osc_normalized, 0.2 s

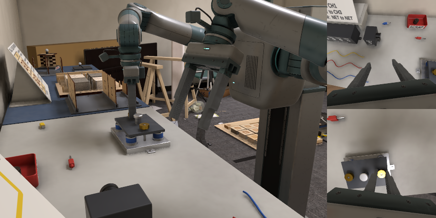R 594 16 71, 0 0 -100, -23 -97 0, 27. L 572 399 170, 45 15 -88, 30 -95 0, 80. Base. Camera 842 933 371, -35 -89 -29, -93 37 -1

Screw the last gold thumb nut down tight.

[0.000, 0.000, 0.000, -0.001, 0.000, -0.670, 0.67, 0.000, 0.000, 0.000, 0.000, 0.000, 0.000, -0.24, 0.000, 0.000, 0.000]
